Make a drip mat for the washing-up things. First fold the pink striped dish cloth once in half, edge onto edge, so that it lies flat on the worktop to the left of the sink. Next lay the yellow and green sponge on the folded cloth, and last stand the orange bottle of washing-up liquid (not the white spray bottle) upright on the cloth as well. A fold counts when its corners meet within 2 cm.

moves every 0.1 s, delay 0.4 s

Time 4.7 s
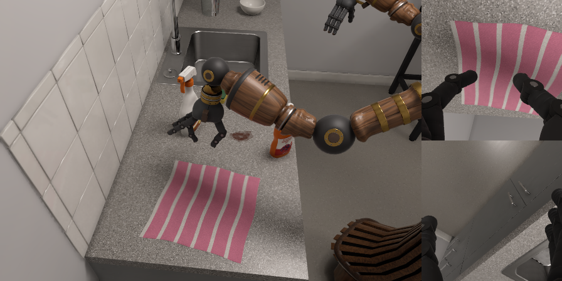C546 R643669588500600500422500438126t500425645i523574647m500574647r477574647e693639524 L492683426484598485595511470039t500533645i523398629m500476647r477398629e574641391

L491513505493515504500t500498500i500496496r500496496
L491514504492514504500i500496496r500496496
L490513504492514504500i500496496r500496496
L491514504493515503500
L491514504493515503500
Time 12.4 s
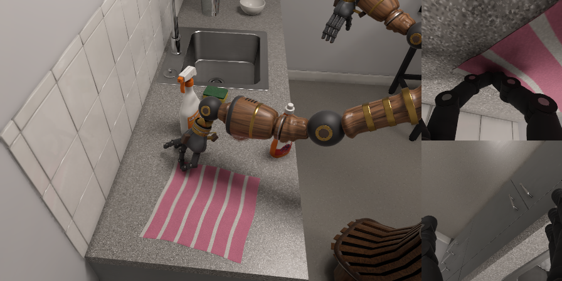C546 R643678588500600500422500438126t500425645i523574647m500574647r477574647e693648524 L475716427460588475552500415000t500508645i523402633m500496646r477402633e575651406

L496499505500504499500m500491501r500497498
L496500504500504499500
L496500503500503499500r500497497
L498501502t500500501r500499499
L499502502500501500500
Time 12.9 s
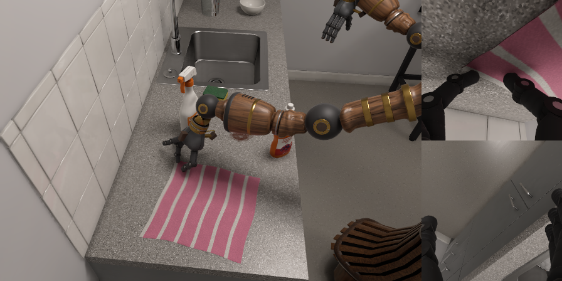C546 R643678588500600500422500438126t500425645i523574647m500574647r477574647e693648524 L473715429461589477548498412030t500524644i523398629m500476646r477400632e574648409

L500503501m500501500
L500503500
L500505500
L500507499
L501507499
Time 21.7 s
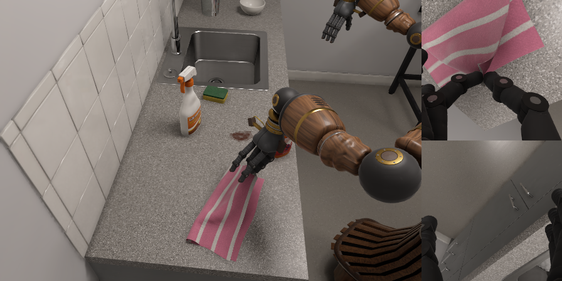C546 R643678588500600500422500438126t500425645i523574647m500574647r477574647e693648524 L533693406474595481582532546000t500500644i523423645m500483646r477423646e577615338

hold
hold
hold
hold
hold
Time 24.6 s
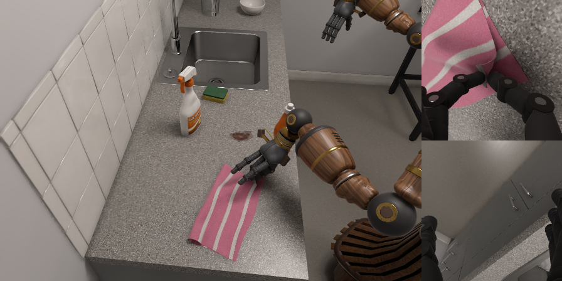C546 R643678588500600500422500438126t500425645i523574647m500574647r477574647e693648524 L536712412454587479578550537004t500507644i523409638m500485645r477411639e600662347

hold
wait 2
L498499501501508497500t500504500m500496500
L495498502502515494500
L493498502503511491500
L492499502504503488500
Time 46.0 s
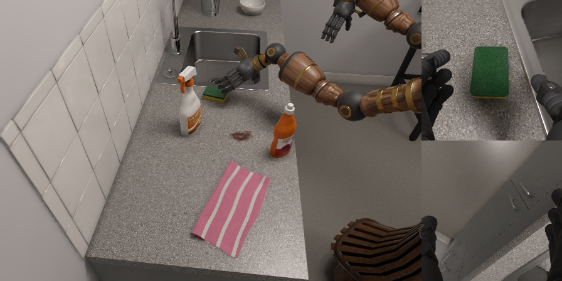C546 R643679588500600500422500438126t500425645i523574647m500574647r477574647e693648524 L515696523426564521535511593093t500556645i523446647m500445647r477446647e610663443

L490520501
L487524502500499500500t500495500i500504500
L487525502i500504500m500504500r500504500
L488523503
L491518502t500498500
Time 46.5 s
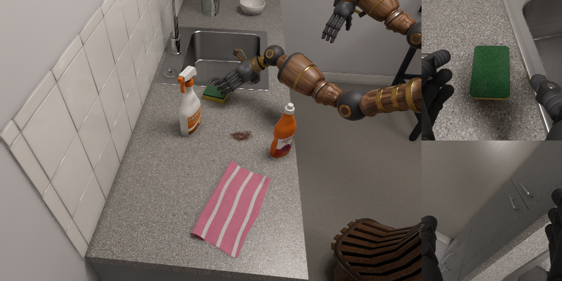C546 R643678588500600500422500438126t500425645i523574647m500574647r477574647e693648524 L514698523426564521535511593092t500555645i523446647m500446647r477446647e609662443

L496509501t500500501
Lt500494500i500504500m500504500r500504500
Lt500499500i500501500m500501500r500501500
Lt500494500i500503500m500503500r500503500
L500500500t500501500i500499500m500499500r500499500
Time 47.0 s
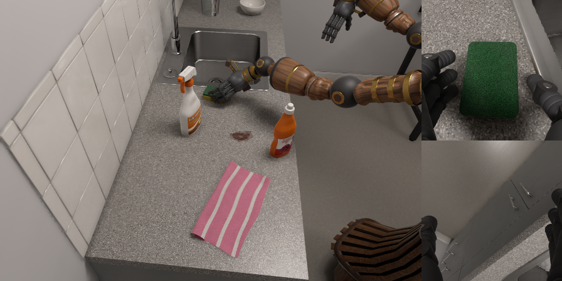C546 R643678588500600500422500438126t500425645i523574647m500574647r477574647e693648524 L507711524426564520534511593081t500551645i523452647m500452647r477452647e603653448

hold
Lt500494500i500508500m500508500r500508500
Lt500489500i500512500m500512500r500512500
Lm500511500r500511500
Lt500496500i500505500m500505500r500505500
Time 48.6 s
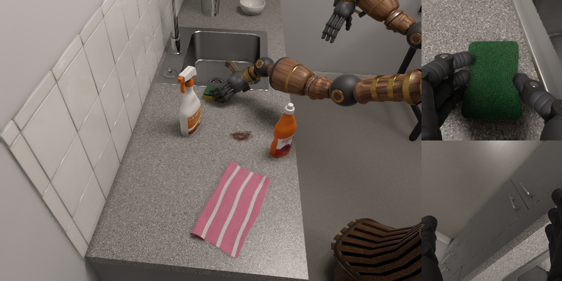C546 R643678588500600500422500438126t500425645i523574647m500574647r477574647e693648524 L507711525426564520534511593049t500534644i523470646m500467646r477467646e602652448

L501479500501500500500t500499500
L501475499t500499500r500502500
L500479499t500499500
L500491499
L500498500
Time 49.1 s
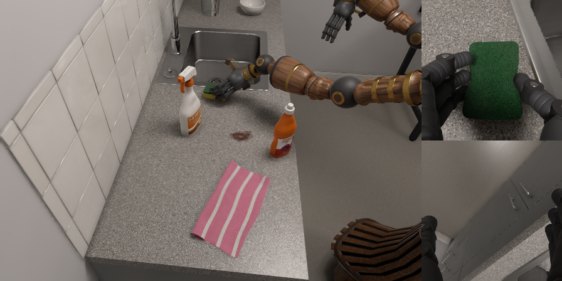C546 R643679588500600500422500438126t500425645i523574647m500574647r477574647e693648524 L507708525426564520534511593049t500535645i523470647m500468647r477468647e603653447

hold
hold
L500487499499503498500
L499473497497506496500
L498462493496509494500
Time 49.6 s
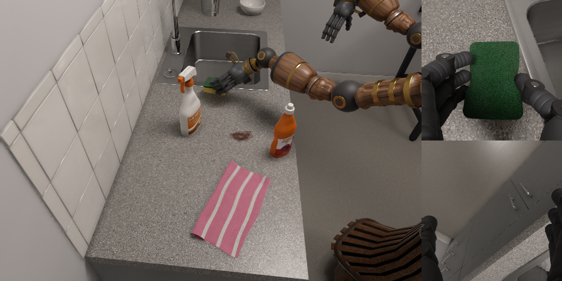C546 R643678588500600500422500438126t500425645i523574647m500574647r477574647e693648524 L507701525426564520534510593050t500536645i523470647m500468647r477468647e604656446

L498456489496512493500
L498455484496514492500
L499459479496516491500
L499466475497517492500
L499474470498517492500
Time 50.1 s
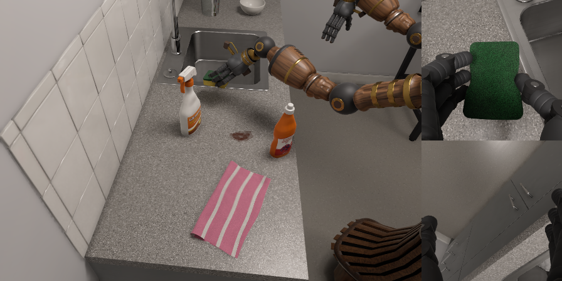C546 R643678588500600500422500438126t500425645i523574647m500574647r477574647e693648524 L507689523433570525545512589050t500536645i523470647m500468647r477468647e602656444

L500484465499517492500
L501491462500518493500
L502497458501518494500m500501500
L502503455502518494500
L503509452504518495500
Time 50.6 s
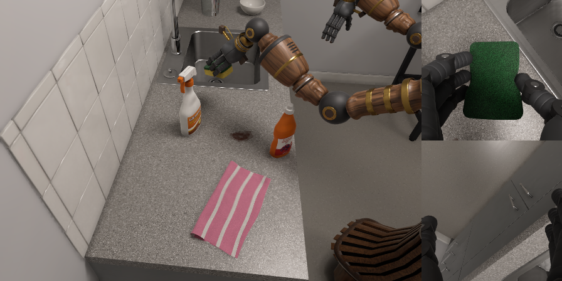C546 R643678588500600500422500438126t500425645i523574647m500574647r477574647e693648524 L507671512451579537569508572050t500536645i523470647m500468647r477468647e591656432

L504514450504518496500
L505517449505518497500
L506519448505518497500
L506520448505518498500
L507520449506518499500
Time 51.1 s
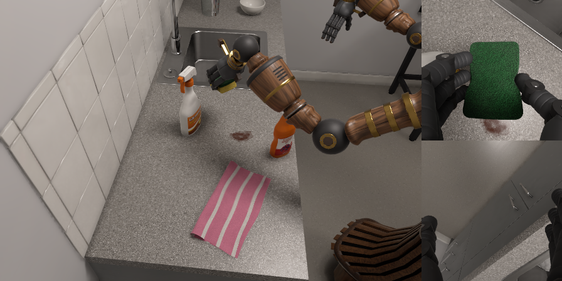C546 R643679588500600500422500438126t500425645i523574647m500574647r477574647e693648524 L510671487478581554591498541051t500536645i523470647m500467647r477467647e580658404

L508520449506517500500
L509520449506517501500
L510519450507517502500
L511519451507517502500
L512517452506518503500
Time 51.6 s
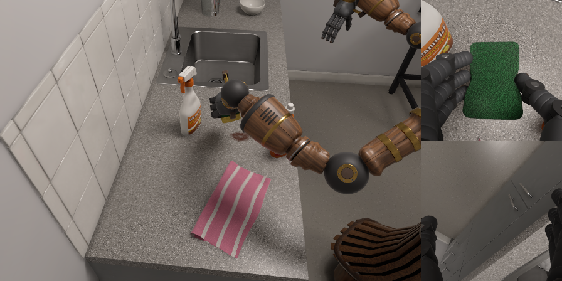C546 R643678588500600500422500438126t500425645i523574647m500574647r477574647e693648524 L514682459501576565600493507051t500536645i523470647m500467647r477467647e578651368

L513516453506518504500
L513514453506518505500
L514514455506517505500
L516515462505513504500
L517517470503509503500
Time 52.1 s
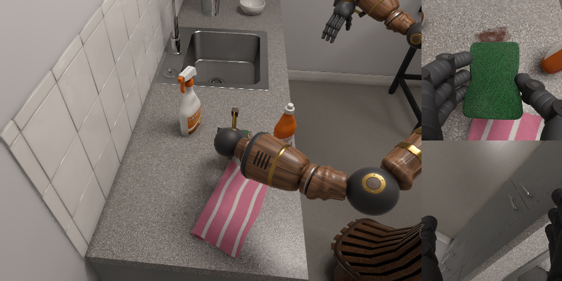C546 R643678588500600500422500438126t500425645i523574647m500574647r477574647e693648524 L520692431519568571597500474051t500536645i523470647m500467647r477467647e580637346

L515517480
L511514489
L506507495
L502502499
L501500500
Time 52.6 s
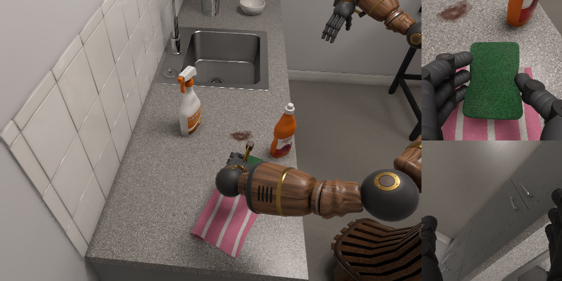C546 R643678588500600500422500438126t500425645i523574647m500574647r477574647e693648524 L528700412530564570588510453051t500536645i523470647m500467647r477467647e582629337

hold
hold
L504502499
L507505498
L507506498
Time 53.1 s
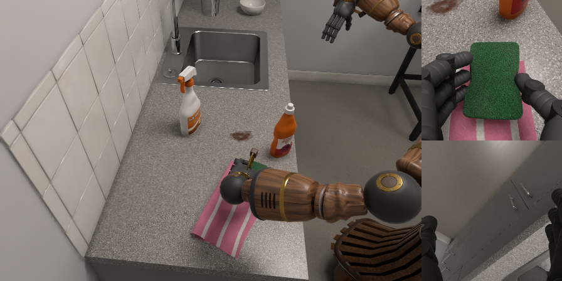C546 R643678588500600500422500438126t500425645i523574647m500574647r477574647e693648524 L531704409531564570587510452051t500536645i523470647m500467647r477467647e583628336

L505506498
L504507499
L503508500
L503508501
L502506501
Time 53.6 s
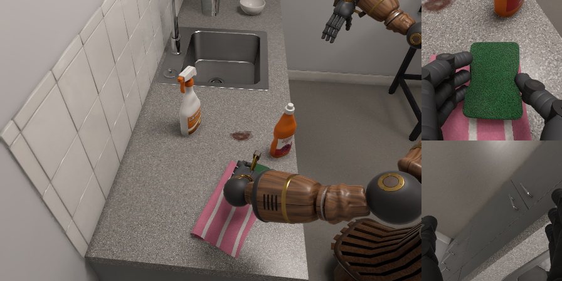C546 R643678588500600500422500438126t500425645i523574647m500574647r477574647e693648524 L533706408531564570587510452051t500536645i523470647m500467647r477467647e583627335

hold
hold
hold
hold
Lt500499500i500499500
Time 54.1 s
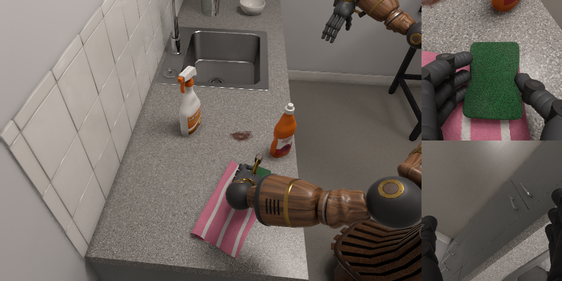C546 R643678588500600500422500438126t500425645i523574647m500574647r477574647e693648524 L535710408531564570587510452051t500536645i523470647m500467647r477467647e585631335

Lt500502500i500495500m500498500r500498500
Lt500508500i500488500m500490500r500490500
Lt500512500i500484500m500486500r500486500
Lt500512500i500486500m500486500r500486500
Lt500508500m500492500r500492500
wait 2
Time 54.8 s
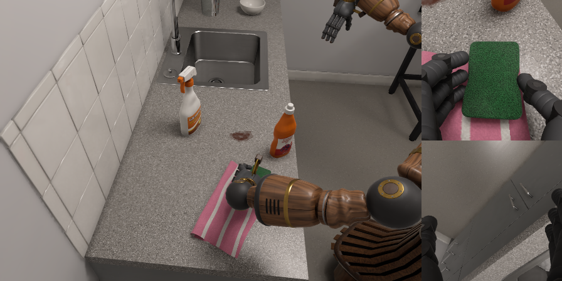C546 R643678588500600500422500438126t500425645i523574647m500574647r477574647e693648524 L535710408531564570587510452056t500539645i523466647m500465647r477465647e585632335

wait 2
L501492501502500499500t500505500i500495500m500495500r500495500
L502483502504500498500
L503475505506501497500
L505470510507503496500
L510471518506506495500i500499500
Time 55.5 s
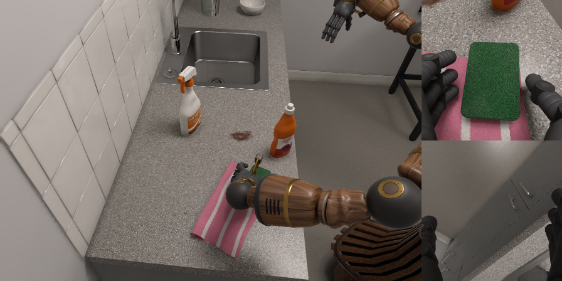C546 R643678588500600500422500438126t500425645i523574647m500574647r477574647e693648524 L535710408531564570587510452079t500550645i523452647m500452647r477452647e585631335

L514475525504508494500
L516478530503510493500
L516480531503511493500
L516482530503511493500
L515484528502510494500
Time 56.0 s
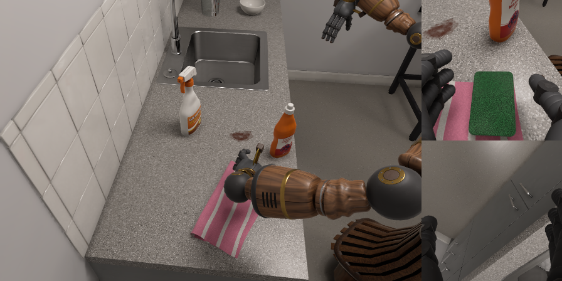C546 R643678588500600500422500438126t500425645i523574647m500574647r477574647e693648524 L537698412537556574586510450088t500554645i523448647m500448647r477448647e581623335

L512487522502508495500
L509490516502505496500
L505495508501503498500
L502498502
hold
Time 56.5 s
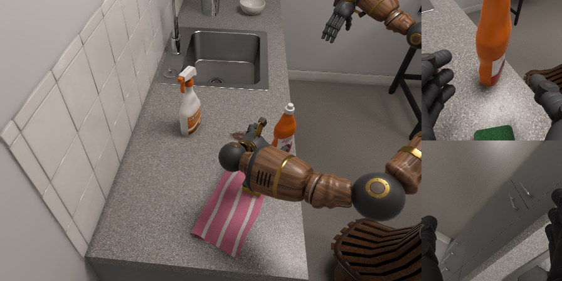C546 R643678588500600500422500438126t500425645i523574647m500574647r477574647e693648524 L546686430559545567575502434089t500554645i523448647m500448647r477448647e582640345

hold
L505506504500503500500
L510512509499507500500t500495500i500503500m500503500r500503500
L513514514499509500500i500504500
L514514515500509500500i500504500m500504500r500504500
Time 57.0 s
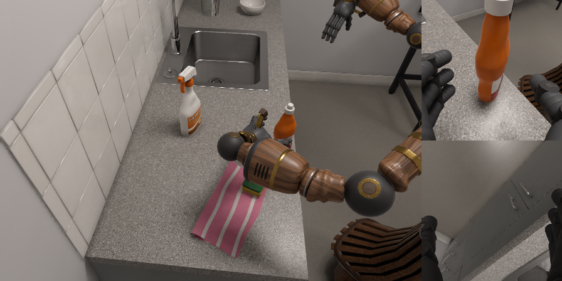C546 R643678588500600500422500438126t500425645i523574647m500574647r477574647e693648524 L549683434564542565571500430089t500554645i523448647m500448647r477448647e582645349

L514514514500508500500i500504500m500504500r500504500
L514513513500507500500t500498500i500504500
L512511512500506501500i500505500m500504500r500504500
L510509510500505501500t500498500m500504500r500504500
L506505505500503500500t500497500i500502500
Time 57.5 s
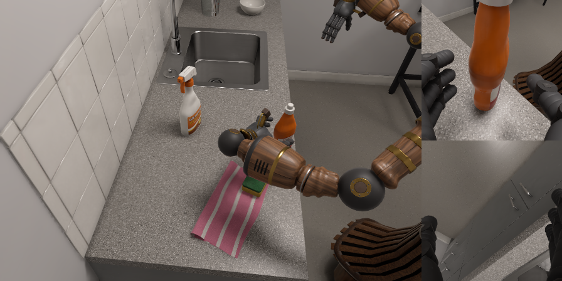C546 R643678588500600500422500438126t500425645i523574647m500574647r477574647e693648524 L554689439571542556562500421082t500550645i523451647m500450647r477450647e584654359

Lt500501500m500499500r500499500
Lt500497500i500502500m500501500r500501500
Lt500498500i500501500
L500499500
Lt500495500i500503500m500503500r500503500
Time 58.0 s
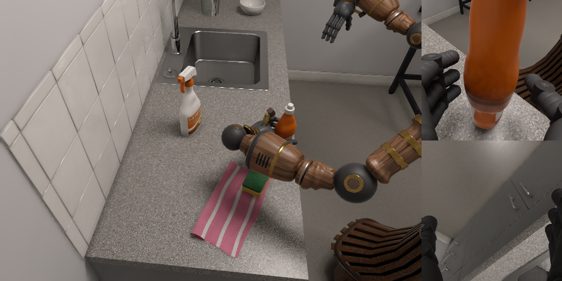C546 R643678588500600500422500438126t500425645i523574647m500574647r477574647e693648524 L560695445577542548553500415075t500548645i523456647m500455647r477455647e586661368

Lt500496500i500505500m500504500r500504500
Lt500496500m500504500r500504500
Lt500496500i500505500m500505500r500505500
Lt500496500i500505500m500505500r500505500
Lt500495500i500505500m500505500r500505500
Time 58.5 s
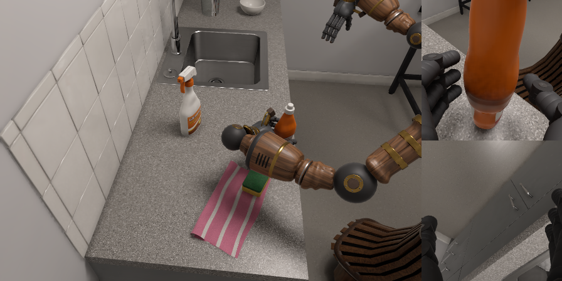C546 R643678588500600500422500438126t500425645i523574647m500574647r477574647e693648524 L560695445577542548553500415072t500546645i523457647m500456647r477456647e586661368

Lt500495500i500505500m500505500r500505500
Lt500495500i500505500m500505500r500505500
Lt500495500i500505500m500506500r500506500
Lt500495500i500505500m500506500r500506500
Lt500495500i500502500m500506500r500506500
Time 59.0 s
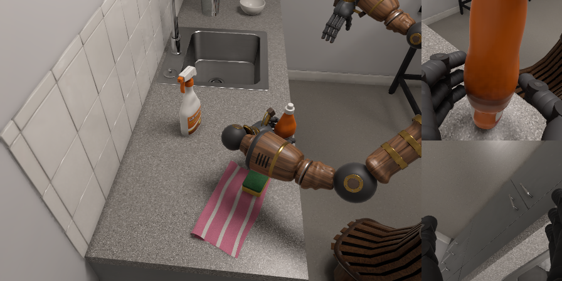C546 R643678588500600500422500438126t500425645i523574647m500574647r477574647e693648524 L560695445577542548553500416059t500540645i523465647m500463647r477463647e586661368

Lt500494500i500500499m500501500r500506500
Lt500494499r500506499
Lt500497499i500502499m500503499r500502499
Lt500491497i500506499m500508498r500505498
Lt500485496i500509499m500511498r500508498
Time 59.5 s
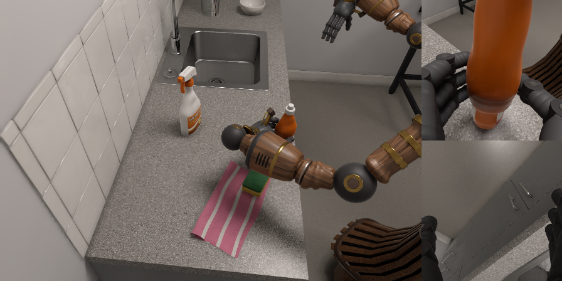C546 R643678588500600500422500438126t500425645i523574647m500574647r477574647e693648524 L560695445577542548554500416046t500534645i523470647m500470647r477471647e586661368

Lt500483496i500509499m500511498r500510498
Lt500483496
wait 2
L500491500
L500483500
L500476500
L501474499
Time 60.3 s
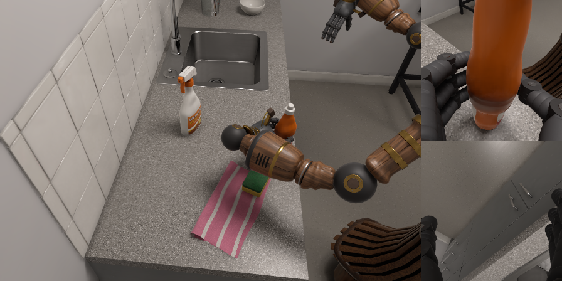C546 R643678588500600500422500438126t500425645i523574647m500574647r477574647e693648524 L560695445577542548553500416043t500532645i523471646m500471647r477473647e586661368

L501482499
hold
L500498500
hold
hold
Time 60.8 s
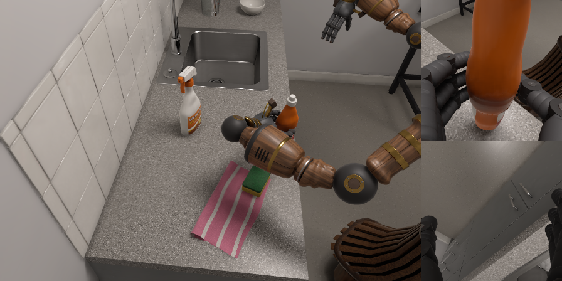C546 R643678588500600500422500438126t500425645i523574647m500574647r477574647e693648524 L560685445577542548553500415043t500532645i523471646m500471647r477473647e584658365

hold
hold
L501498499
hold
hold
L496496493500498500500
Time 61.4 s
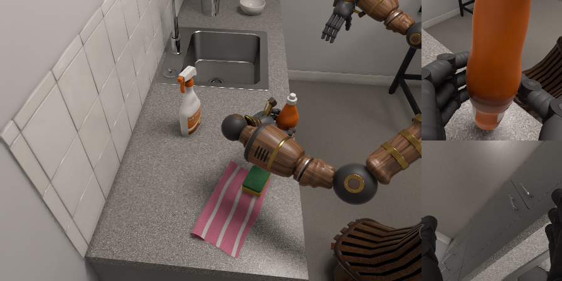C546 R643678588500600500422500438126t500425645i523574647m500574647r477574647e693648524 L560685445577542548553500416043t500532645i523471646m500471647r477473647e584657365

L491494486500496500500
L487493479500494500500
L484493474500492500500
L480492470500490500500
L477492467500489500500
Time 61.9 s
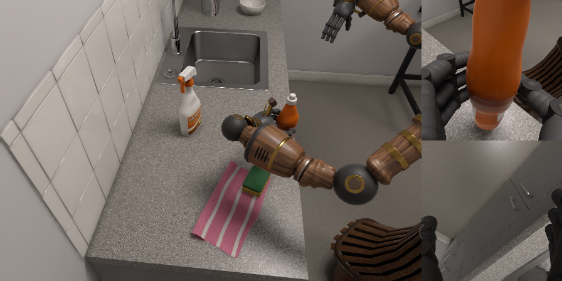C546 R643679588500600500422500438126t500425645i523574647m500574647r477574647e693648524 L559684444576542549555500416043t500532645i523471646m500471647r477473647e583656363

L476493465500489501500
L476494464500489500500
L476494463500489500500
L476495464500489500500
L476497464500489500500i500509498
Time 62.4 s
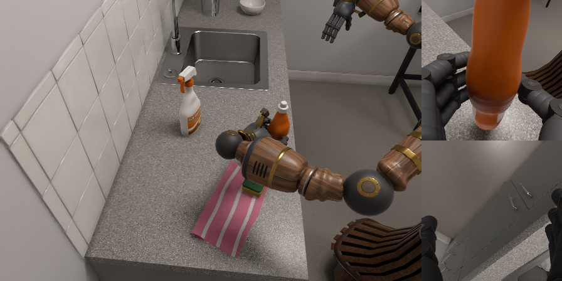C546 R643678588500600500422500438126t500425645i523574647m500574647r477574647e693648524 L550682431568542560566500425043t500532645i523471646m500471647r477473647e581642348

L476499464500489500500
L475501464500489500500
L475502464500489500500
L477504465500489500500
L477506466500489500500
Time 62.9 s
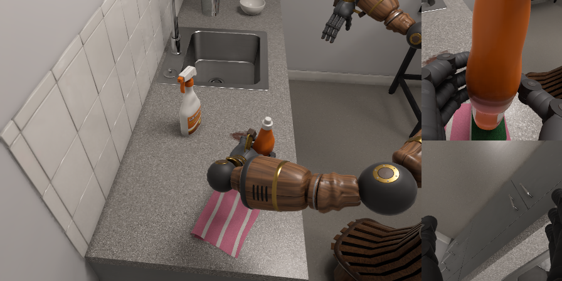C546 R643678588500600500422500438126t500425645i523574647m500574647r477574647e693648524 L535680409552543574582500443043t500532645i523471646m500471647r477473647e579623338

L480510470500490500500
L484514476500491500500
L491518486500493500500
L497519495500495500500
L500516500500497500500
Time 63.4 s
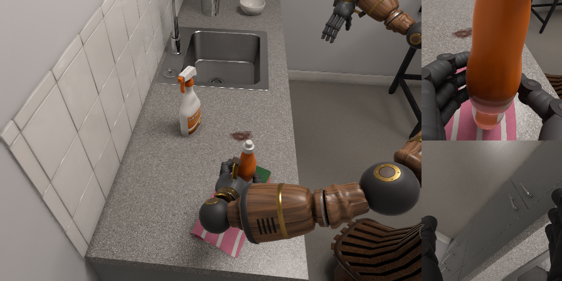C546 R643678588500600500422500438126t500425645i523574647m500574647r477574647e693648524 L520682390535543584592500462043t500532645i523471646m500471647r477473647e580624338

L501510500500498500500
L501506500
L501503500
L501501500
hold
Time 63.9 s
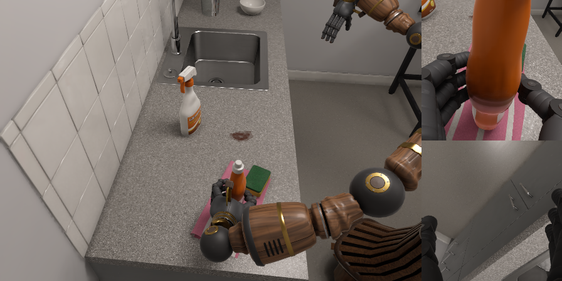C546 R643678588500600500422500438126t500425645i523574647m500574647r477574647e693648524 L515692383524542587596500473043t500532645i523471646m500471647r477473647e580635343

hold
hold
hold
L500499500
L500500500
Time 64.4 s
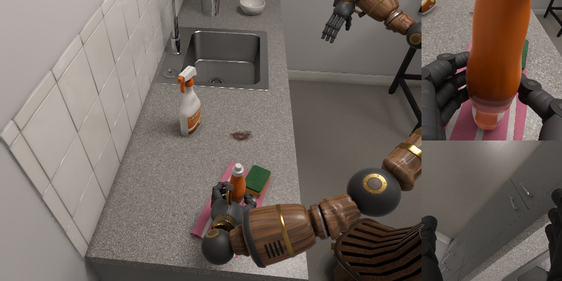C546 R643678588500600500422500438126t500425645i523574647m500574647r477574647e693648524 L515694383524542587597500474043t500532645i523471646m500471647r477473647e580637345

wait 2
L501500500t500492498i500505499m500505499r500504499
Lt500501500i500501500m500501500r500501500
Lt500502500i500498500m500498500r500498500
Lt500502500i500497500m500497500r500497500
Lt500503500i500495500m500495500r500495500
Lt500507500i500492500m500492500r500489500
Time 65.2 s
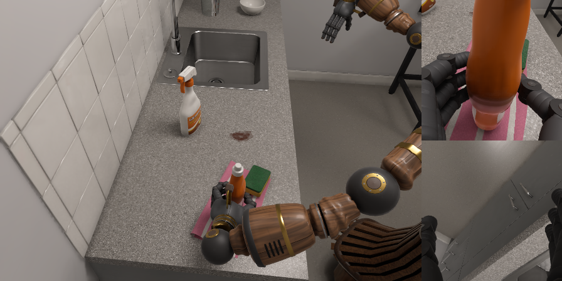C546 R643678588500600500422500438126t500425645i523574647m500574647r477574647e693648524 L515695383524542587597500474043t500532645i523471646m500471647r477473647e580637345

Lt500514500i500486500m500485500r500483500
Lt500512500m500488500r500486500
Lt500508500i500491500
hold
hold
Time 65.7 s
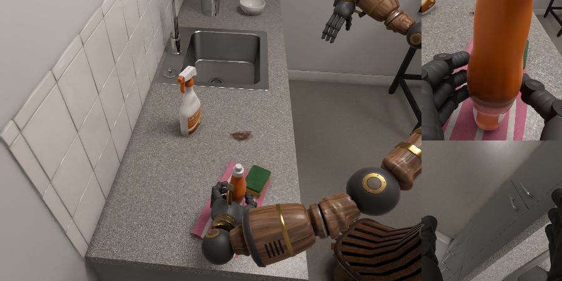C546 R643678588500600500422500438126t500425645i523574647m500574647r477574647e693648524 L516695383524542587597500474053t500537645i523467647m500466647r477468647e580637345

hold
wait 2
L498499495497501501500t500509500i500491500m500491500r500491500
L496497490494502502500t500510500i500490500m500490500r500490500
L494495486491503504500
L493494483489504505500
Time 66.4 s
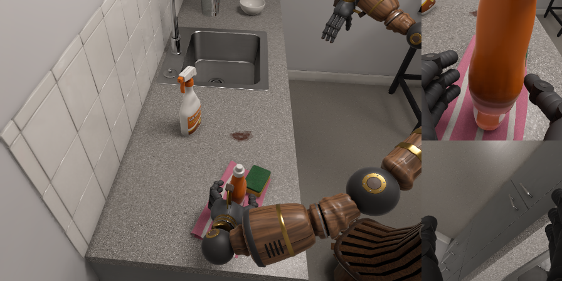C546 R643678588500600500422500438126t500425645i523574647m500574647r477574647e693648524 L516695383524542587597500474075t500547645i523454647m500455647r477454647e580637345

L492493480487505505500
L492492478486506505500
L491492479486506505500
L490492480486506505500
L489490481486506506500
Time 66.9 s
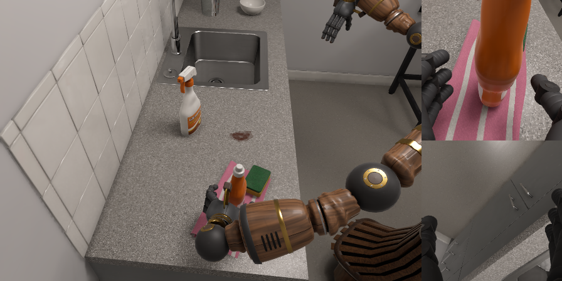C546 R643678588500600500422500438126t500425645i523574647m500574647r477574647e693648524 L513693376525556579595501469093t500556645i523445647m500445647r477445647e578633345

L488487483486507507500
L486485486487508507500
L484484489488508507500
L483483492488507507500
L482482492488508507500
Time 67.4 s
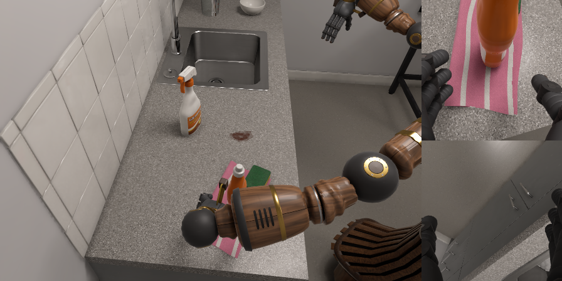C546 R643678588500600500422500438126t500425645i523574647m500574647r477574647e693648524 L507689364526578557590501457094t500557645i523445647m500445647r477445647e575626346

L483482492488508507500
L485484493489507507500
L488487493491506506500
L491490495493504504500
L495494497496502502500
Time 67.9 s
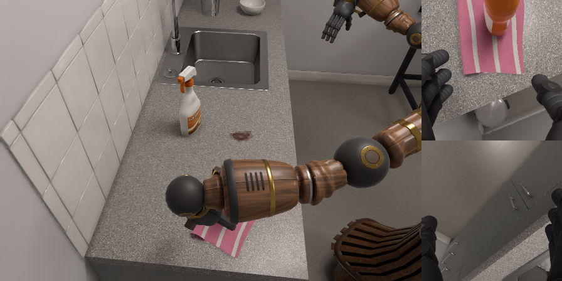C546 R643678588500600500422500438126t500425645i523574647m500574647r477574647e693648524 L498680358522591534583502444094t500557645i523445647m500445647r477445647e570621351

L498498499
hold
hold
hold
hold
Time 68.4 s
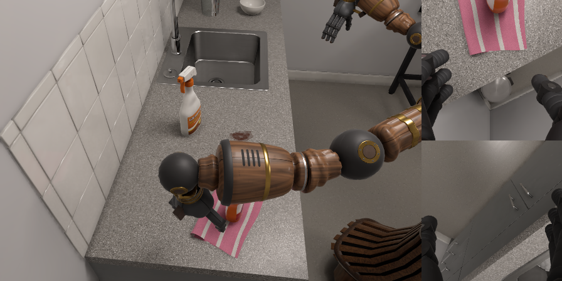C546 R643678588500600500422500438126t500425645i523574647m500574647r477574647e693648524 L493674355517596521578500437094t500557645i523445647m500445647r477445647e568619354

hold
hold
hold
hold
hold
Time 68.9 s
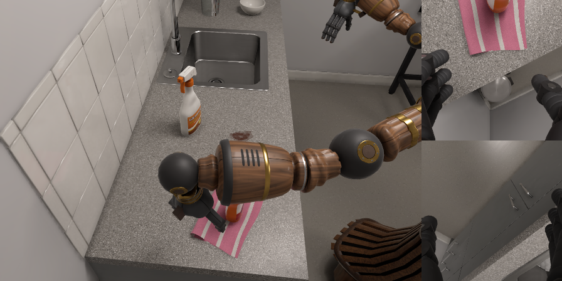C546 R643678588500600500422500438126t500425645i523574647m500574647r477574647e693648524 L492675355517596521578500437094t500557645i523445647m500445647r477445647e568619354

hold
hold
hold
hold
hold
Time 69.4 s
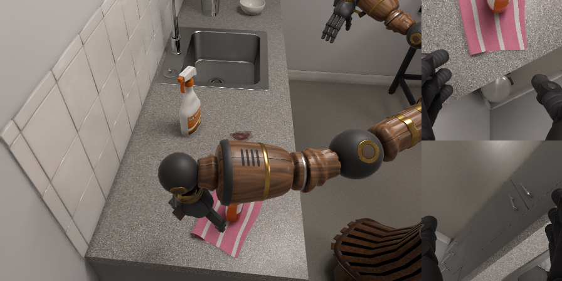C546 R643678588500600500422500438126t500425645i523574647m500574647r477574647e693648524 L492675355517596521578500437094t500557645i523445647m500445647r477445647e568619354

done
